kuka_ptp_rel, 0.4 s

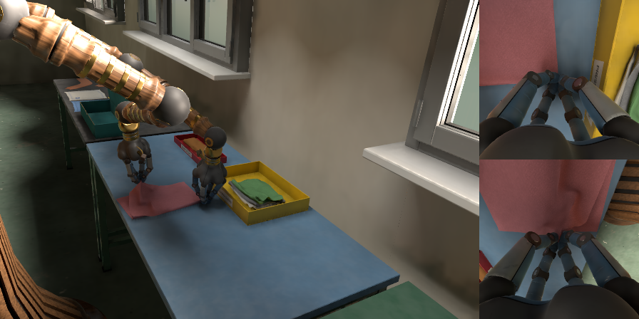R joints 14 61 -115 101 47 -73 -38, 475 112 78, 13 5 -99, -75 66 -7, 0, tips 0 -14 180, 14 0 180, 2 6 182, -9 -3 182. L joints -4 61 -102 47 68 -73 -74, 696 -52 25, 0 21 -98, 71 69 15, 1, tips 0 9 181, 14 2 179, 1 -12 181, -10 -2 184. Torso joints 549. Base. Camera 104 -1315 808, 46 79 -40, 88 -48 6

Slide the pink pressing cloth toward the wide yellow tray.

R: PTP_REL {A1 -1.74, A2 -1.58, A3 0.80, A4 -3.16, A5 1.39, A6 1.35, A7 -1.39}
R: GRIP(0.0)
L: GRIP(0.0)
